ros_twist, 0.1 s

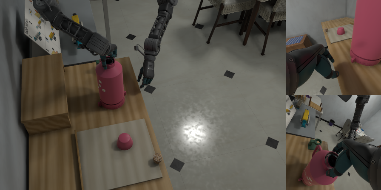R 558 -26 290, 1 0 -100, -85 53 0, 62, tips 15 8 124, 24 85 125, 6 85 125, -10 41 59. L 514 141 52, 1 -42 -91, -100 -3 0, 22, tips 15 -21 125, 15 -72 125, 6 -43 74, -10 -40 66. Base. Camera 1627 -118 1263, -64 16 -75, 24 97 0

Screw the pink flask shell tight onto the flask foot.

right_twist: {linear: {x: 0.000, y: 0.000, z: 0.000}, angular: {x: -0.01, y: -0.01, z: -1.83}}
right_gripper: {position: 0.047}
right_thumb: {thumb_x: 0.000, thumb_y: 0.000, thumb_z: 0.000}
right_index: {index_x: 0.000, index_y: 0.000, index_z: 0.000}
right_middle: {middle_x: 0.000, middle_y: 0.000, middle_z: 0.000}
right_ring: {ring_x: 0.000, ring_y: 0.009, ring_z: -0.021}
left_twist: {linear: {x: 0.000, y: 0.000, z: 0.000}, angular: {x: 0.00, y: 0.00, z: 0.00}}
left_gripper: {position: 0.022}
left_thumb: {thumb_x: 0.000, thumb_y: 0.000, thumb_z: 0.000}
left_index: {index_x: 0.000, index_y: 0.000, index_z: 0.000}
left_middle: {middle_x: 0.000, middle_y: 0.000, middle_z: 0.000}
left_ring: {ring_x: 0.000, ring_y: 0.000, ring_z: 0.000}
cmd_vel: {linear: {x: 0.000, y: 0.000}, angular: {z: 0.00}}
